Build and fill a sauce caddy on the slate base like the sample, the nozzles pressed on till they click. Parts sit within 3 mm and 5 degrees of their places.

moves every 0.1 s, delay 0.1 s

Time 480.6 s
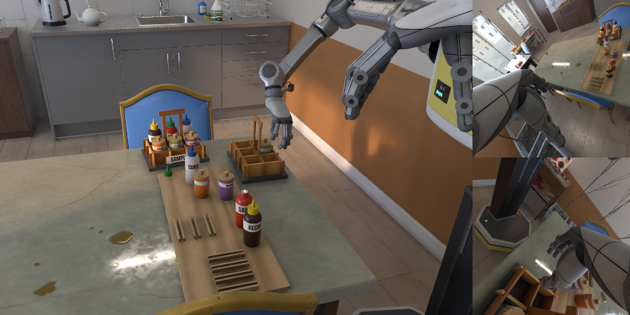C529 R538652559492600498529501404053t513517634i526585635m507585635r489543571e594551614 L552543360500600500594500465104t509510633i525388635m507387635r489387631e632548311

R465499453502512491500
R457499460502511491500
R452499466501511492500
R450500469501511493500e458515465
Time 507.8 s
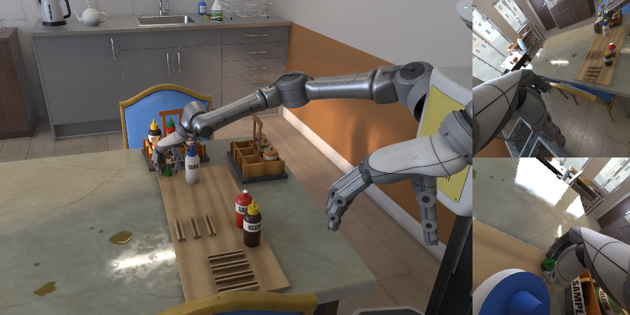C529 R443683568501600500400501492028t515529633i525573635m507573635r489543571e554610578 L552584360500600500594500465104t509510633i525388635m507387635r489387631e633588311

Rr500500501
Ri500501500m500501500
Rt500501500i500498500m500498500
Rt501504500i500495500m500495500
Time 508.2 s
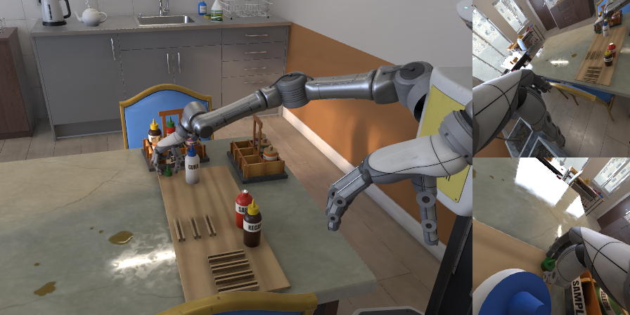C529 R443683568501600500400501492032t515526634i525575635m507575635r489543572e554610578 L552584360500600500594500465104t509510633i525388635m507387635r489387631e633588311

hold
Rt501504500i500495500m500495500
Rt500498500i500495500m500495500
Rt500501500i500499500m500499500
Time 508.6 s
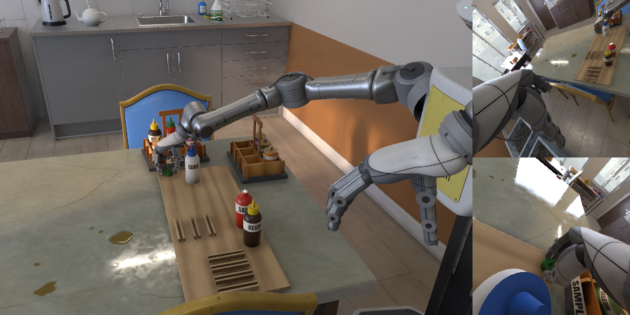C529 R443683568501600500400501492025t515528634i526570636m507570636r489543572e554610578 L552584360500600500594500465104t509510633i525388635m507387635r489387631e633588311

Rt501509498i500498499m500498498r500500498
Rt502517496i499496498m500496497r500500497
Rt501516496i499494498m499494497r500500497
R501493500t501514497i499492498m499493498r500500497
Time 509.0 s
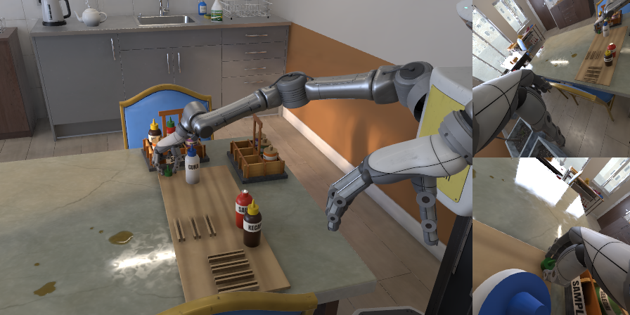C529 R443683568501600500400501492023t515531634i526570635m507570635r489543569e554610578 L552584360500600500594500465104t509510633i525388635m507387635r489387631e633588311

R502484500t501514497r500500497
R503472499t501514497r500500497
R505463498t501514496r500500497
R508454494t501514496r500501497e504474514
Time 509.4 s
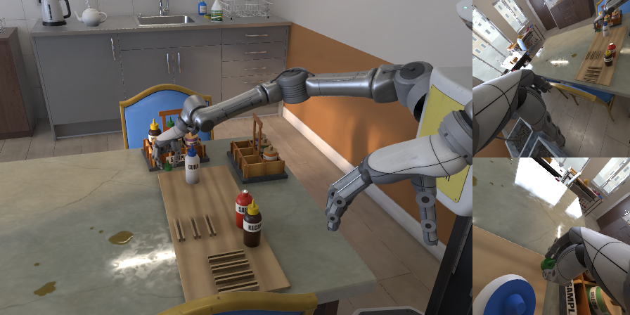C529 R444673568500600500400500492022t515531634i526570635m506569635r489543565e555604582 L552584360500600500594500465104t509510633i525388635m507387635r489387631e633588311

R511448490t501514496r500501497
R516446485500501500500t501514496i498492498r500501497
R521449480t501514496
R527460474499502499500t501514496r500501498
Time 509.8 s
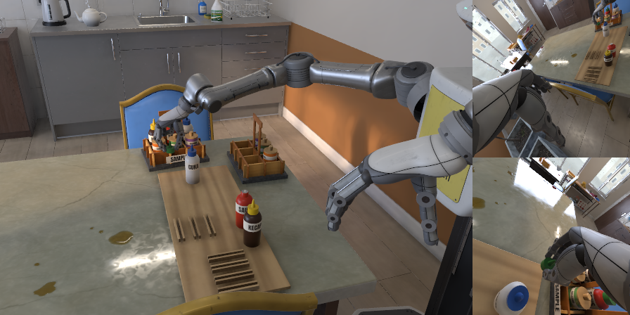C529 R450652561500600500400500493022t515531634i525570636m506569635r489545562e560593590 L552584360500600500594500465104t509510633i525388635m507387635r489387631e633588311

R533472468499502499500t500514496
R538487463500502499500t500514496r500502499
R541495460500502499500t500514496e508495508
R542500459499503499500t500514496e503499504
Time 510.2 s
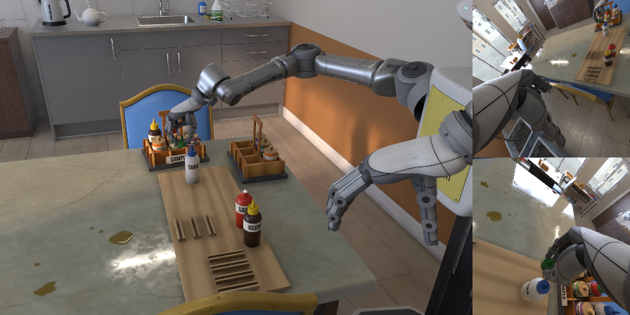C529 R464645546500600500400500496023t515531634i525570636m506569635r489546560e565588595 L552584360500600500594500465104t509510633i525388635m507387635r489387631e633588311

R542500459499503499500t500514496e502500502
R542501458500502499500t500514496
R542501458500502499500t500514496
R542500458499502499500t500514496
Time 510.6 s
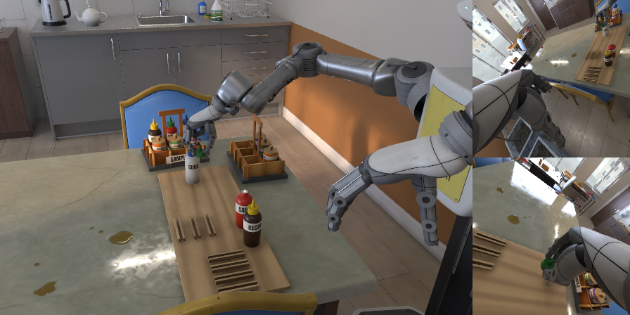C529 R482645526499600500400499501023t515531634i525570636m506569635r489547560e566589596 L552584360500600500594500465104t509510633i525388635m507387635r489387631e633588311

R542501458499502499500t500514496
R542501459500503499500t500514496
R542502459t500514496e484507482
R541505460500502499500t499514496e482508478
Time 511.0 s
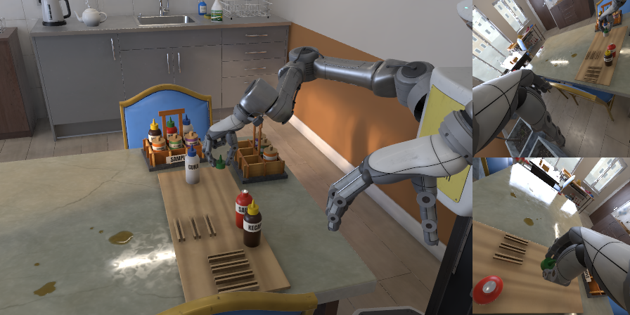C529 R496645511499600500400499504023t515531634i525570636m506569635r489547560e561592591 L552584360500600500594500465104t509510633i525388635m507387635r489387631e633588311

R538508462500502499500t499514496i499491497
R531511469500502499500t499514496
R522512479t499514496
R514513488t499514496i499492498
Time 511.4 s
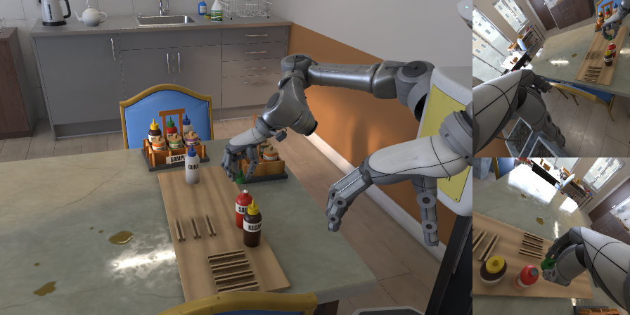C529 R509650496500600500400500507022t515531634i526570635m506569635r489547560e555598583 L552584359500600500594500465104t509510633i525388635m507387635r489387631e633588311

R508512494500500499500t499514496
R504507498t499514496
Rt499514496
Rt499514496
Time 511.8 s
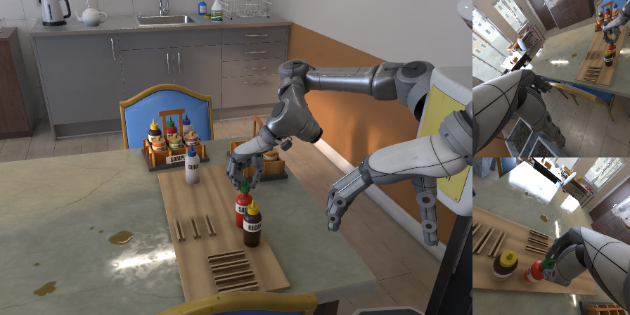C529 R510652495501600500400501507022t515531634i526570635m506569635r489547560e554600581 L552584359500600500594500465104t509510633i525388635m507387635r489387631e633588311

Rt499514496
Rt499514496m501495498
Rt499514496
Rt499514496
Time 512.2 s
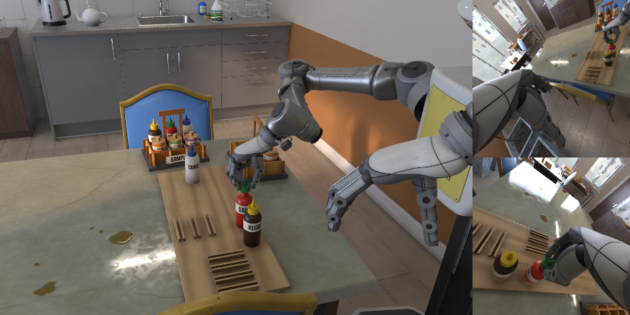C529 R510652495501600500400501507023t515531634i526570635m507569635r489547560e554600581 L552584359500600500594500465104t509510633i525388635m507387635r489387631e633588311

R500500502t499514496
Rt499514496
Rt499514496
Rt499514496
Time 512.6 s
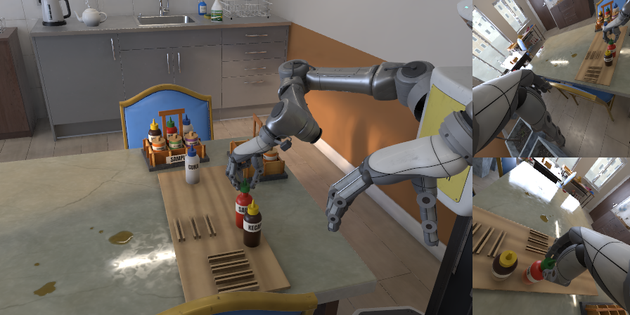C529 R510653495501600500400501507023t515531634i526570635m507569635r489547560e554600582 L552584359500600500594500465104t509510633i525388635m507387635r489387631e633588311

Rt499514496
Rt499518494i498490497m499493497
R500500501500500499500t499518494
R500502501t499518494
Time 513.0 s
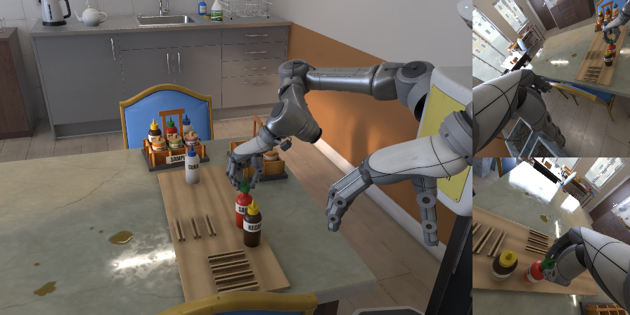C529 R510653495501600500400501507022t515531634i525570635m507569635r489547560e554600582 L552584359500600500594500465104t509510633i525388635m507387635r489387631e633588311

R500503501t499518495m500493498
R501504501t499518495
R501504501t499518495
R501504501t499518494
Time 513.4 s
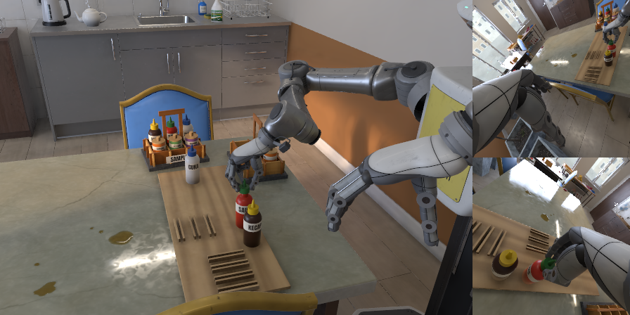C529 R510655495502600500400502507022t515531634i525570635m507569635r489547560e554601581 L552584359500600500594500465104t509510633i525388635m507387635r489387631e633588311

R501504501t499518494
R501505501t499518494
R501506501t499518495
R501507501t499518495
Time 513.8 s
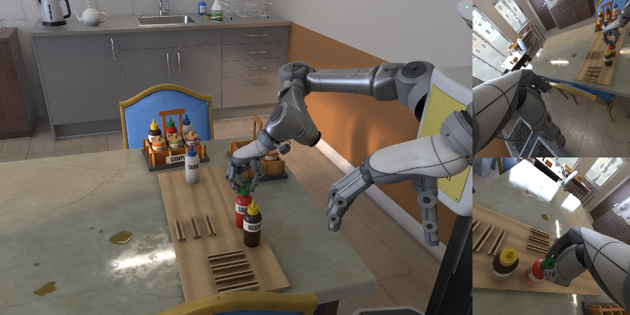C529 R510656495501600500400501507022t515531633i525570635m507569635r489547560e555602581 L552584359500600500594500465104t509510633i525388635m507387635r489387631e633588311

R501508501t499518495
Rt499518495
R501499501t499518494
Rt499518494
